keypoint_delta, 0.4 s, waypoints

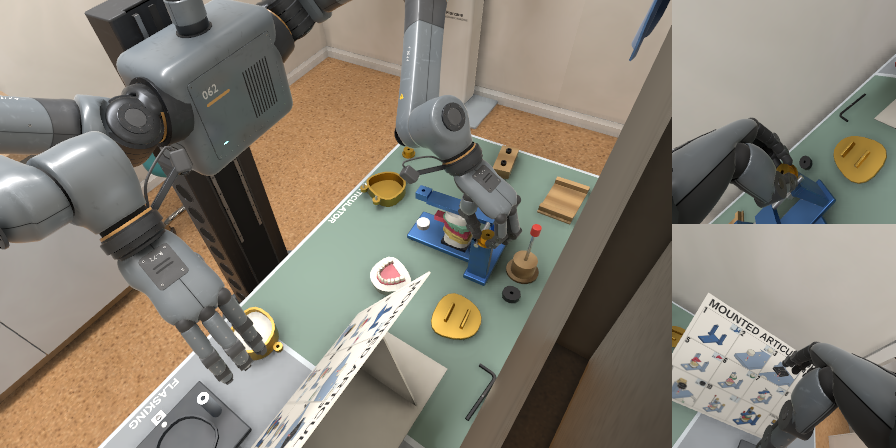R -202 457 264, 0 100 1, 69 1 -72, 96, tips 17 -13 122, 29 106 123, 6 107 125, -18 107 121. L 178 627 496, 5 100 0, -73 4 69, 14, tips 19 -33 122, 25 -61 123, 6 -65 125, -13 -41 58. Base. Camera 766, -10 75 66, 99 14 0

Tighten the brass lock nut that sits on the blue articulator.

R500499501500501500500500500t500500500 L502500500509500490490501508t499490497i500504499m500508498r500500499 B500500500
